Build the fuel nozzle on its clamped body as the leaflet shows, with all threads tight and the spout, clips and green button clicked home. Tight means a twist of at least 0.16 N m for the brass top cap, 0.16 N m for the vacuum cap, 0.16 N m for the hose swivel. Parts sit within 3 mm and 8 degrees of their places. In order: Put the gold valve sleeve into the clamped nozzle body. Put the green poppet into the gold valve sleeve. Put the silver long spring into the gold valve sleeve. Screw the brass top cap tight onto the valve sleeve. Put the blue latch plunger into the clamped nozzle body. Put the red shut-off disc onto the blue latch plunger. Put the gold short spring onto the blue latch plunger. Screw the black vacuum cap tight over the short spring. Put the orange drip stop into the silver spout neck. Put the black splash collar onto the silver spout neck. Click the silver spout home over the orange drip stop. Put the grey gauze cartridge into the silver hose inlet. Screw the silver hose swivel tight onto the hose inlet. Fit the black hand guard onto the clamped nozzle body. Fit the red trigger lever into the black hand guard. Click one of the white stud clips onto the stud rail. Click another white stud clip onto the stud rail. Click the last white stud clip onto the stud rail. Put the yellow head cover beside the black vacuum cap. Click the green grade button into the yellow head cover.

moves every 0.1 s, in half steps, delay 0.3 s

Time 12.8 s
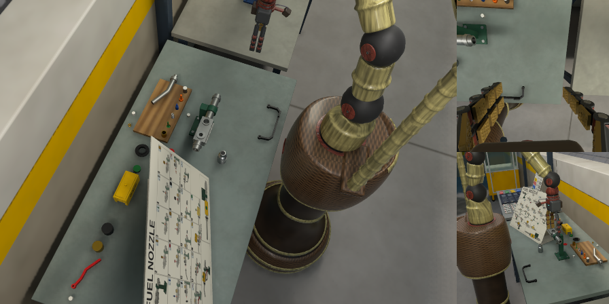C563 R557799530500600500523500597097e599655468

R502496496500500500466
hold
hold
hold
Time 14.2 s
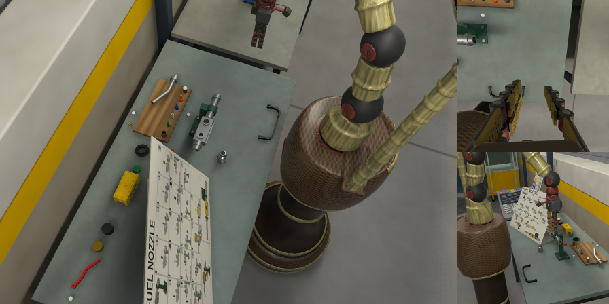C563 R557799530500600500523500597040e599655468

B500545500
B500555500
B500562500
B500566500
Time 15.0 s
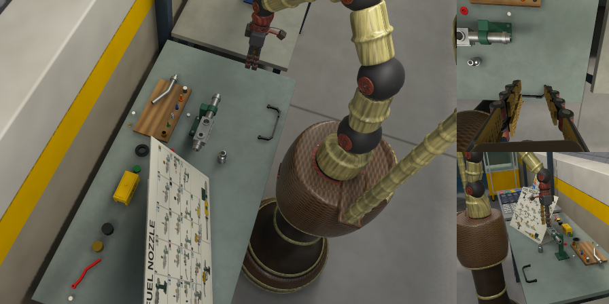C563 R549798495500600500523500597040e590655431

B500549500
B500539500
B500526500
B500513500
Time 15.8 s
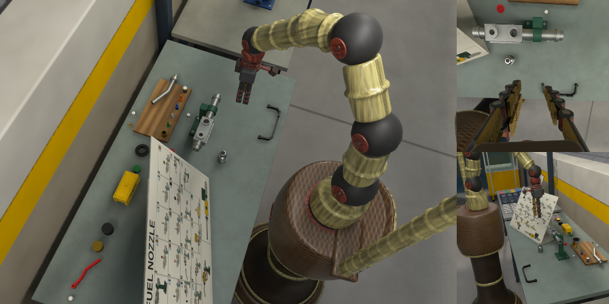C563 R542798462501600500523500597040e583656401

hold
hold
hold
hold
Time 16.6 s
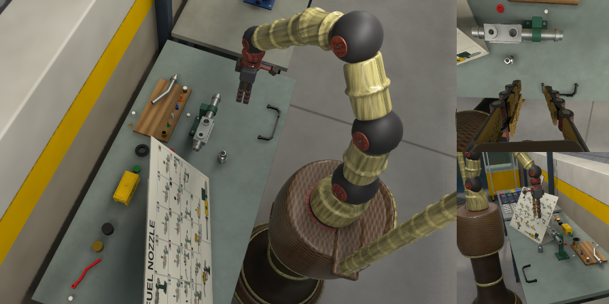C563 R542799463500600500523500597040e583655401

R427478390490454490500
R423476385487450490500
R422476383485450491500
R422476383484450492500
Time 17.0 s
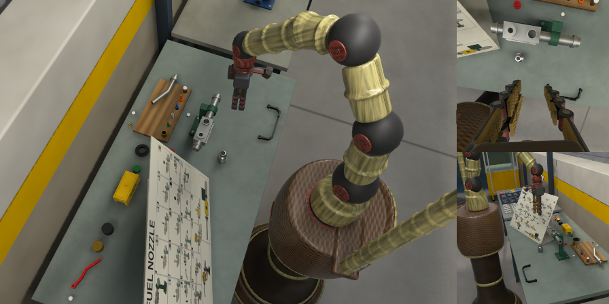C563 R533796449506600496502504600040e578654394

R422478383484450492500
R422480383484448489500
R420480385486446488500
R419482386486446488500
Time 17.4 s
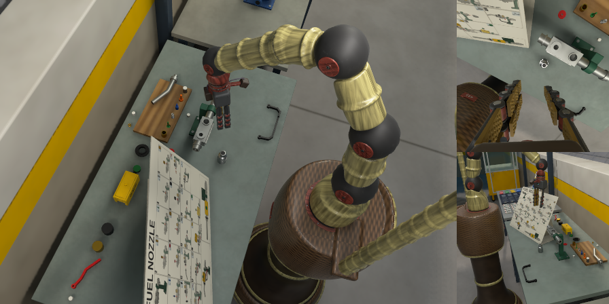C563 R517792426516598491469513594040e570654386

R419482386485446487500
R420484385483446488500
R420482387482446486500
R420484387480448488500
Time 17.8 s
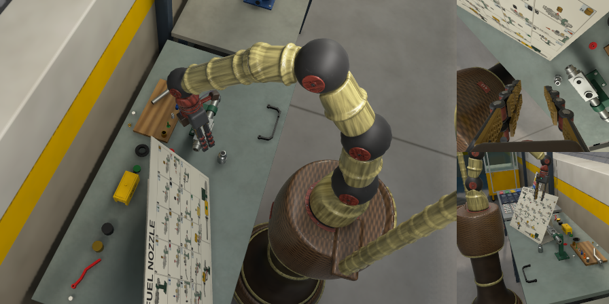C563 R501789403528596491439525575040e557658378

R421486389481450489500
R420488390483454491500
R421488392484456492500
R421490395485458494500
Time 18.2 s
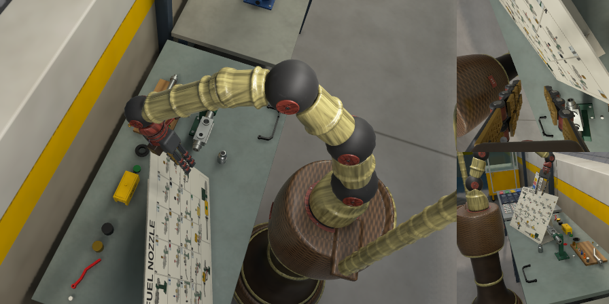C563 R485786379541591494419539545040e543665368

R423494398486460495500
R428498404489464496500
R449506425490472497500
R475514451493482498500
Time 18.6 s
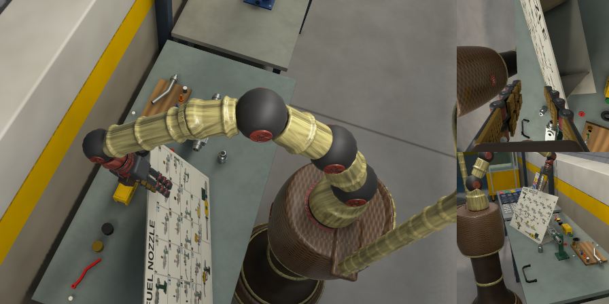C563 R469784357548588499413547514040e529676356

R498516481494492499500
R508512497
R509506505498500501500
hold
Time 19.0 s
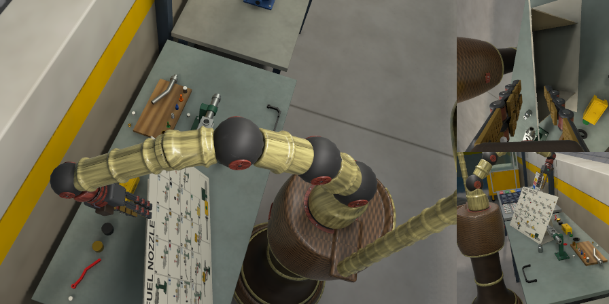C563 R460787342550586503414550496040e523684350

hold
R502498499
hold
hold
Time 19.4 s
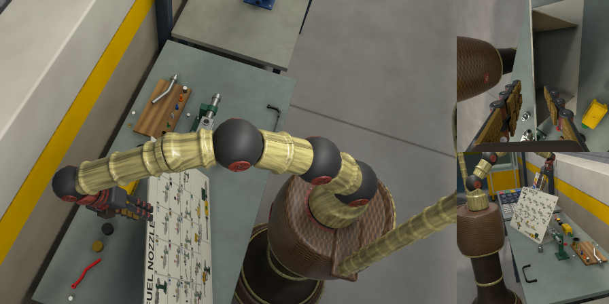C563 R461788343550587503414550495040e523685350

hold
R505494506
R506496508
R505496506
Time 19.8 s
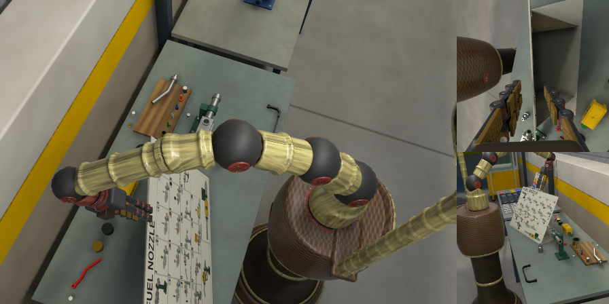C563 R461788342550587503414550495040e523684350

hold
hold
hold
R508504501
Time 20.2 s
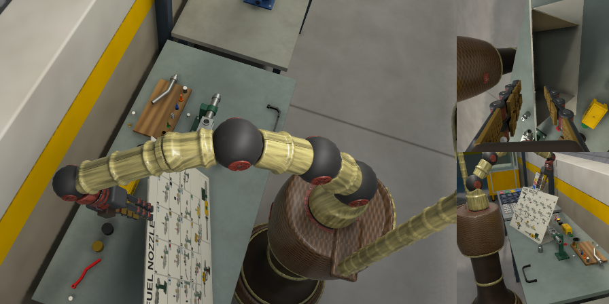C563 R461788343550587503414550496040e523684350

R514516502
R524532502
R528542501
R531548501
R530548502
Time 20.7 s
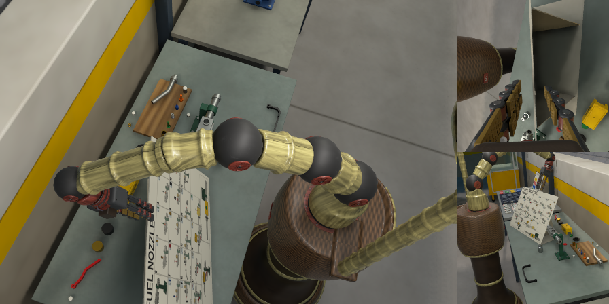C563 R462791343550587503414550496040e523684350

R524538502
R518524501
R508508501
hold
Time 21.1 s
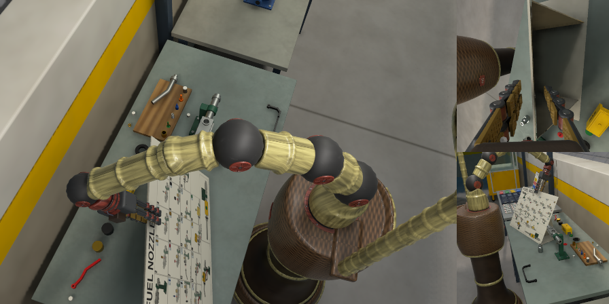C563 R467800343550587503414550495040e523685350

R504498502
R504496502500500500460
hold
hold
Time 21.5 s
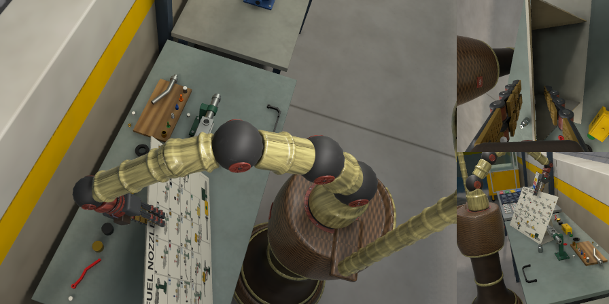C563 R469803343550587503414550496040e523685350

hold
hold
hold
hold
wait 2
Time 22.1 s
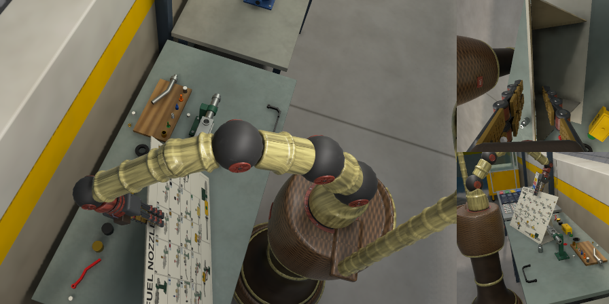C563 R469803343550587503414550496025e523685350

hold
hold
hold
hold
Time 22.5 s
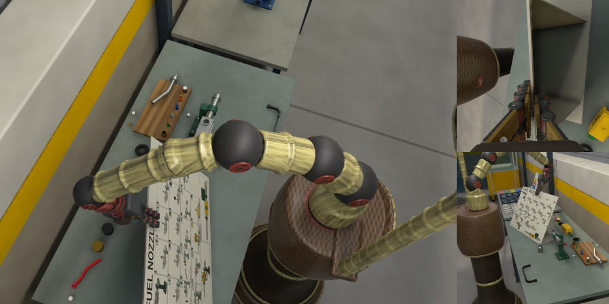C563 R469803343550586503414550496003e523685350

hold
hold
R504490502
R507482502500500497500
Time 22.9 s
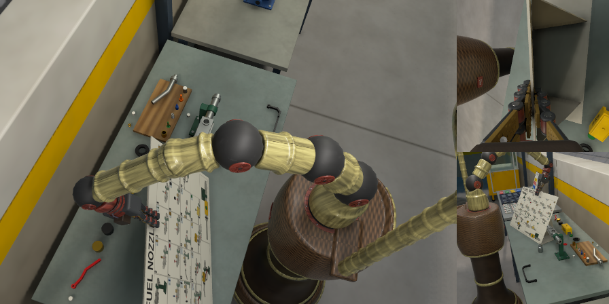C563 R469803343550586503414550496002e523685350

R520472502501504494500
R538468503499508493500
R567474501499512493500
R585480502498516494500
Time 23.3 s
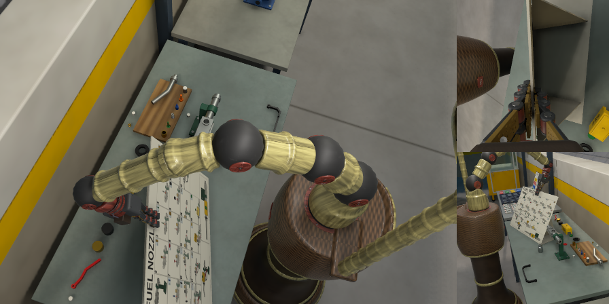C563 R469802343550586503414550496002e524684350

R598488502501518494500
R598490502501520494500
R595494502501520494500
R587494501499518496500
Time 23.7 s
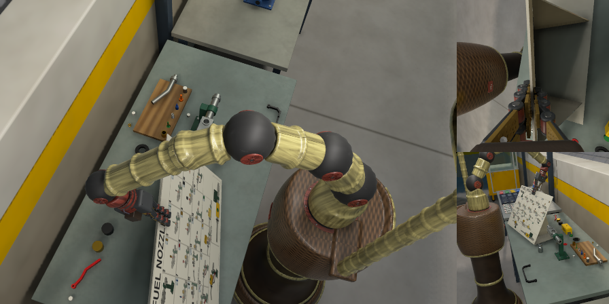C563 R483799344551586497414552504002e534674353

R568494503501512494500
R544494501501506494500
R521494501501502494500
hold
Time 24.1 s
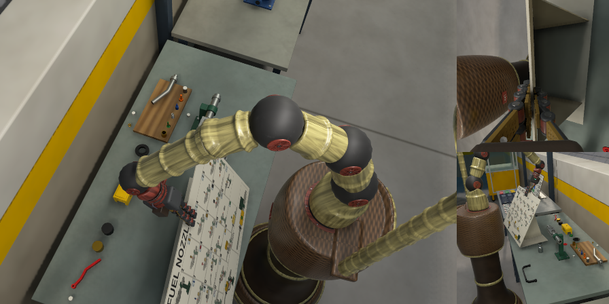C563 R501799344550586489416552516002e544666355

hold
hold
R504494502
R504498502
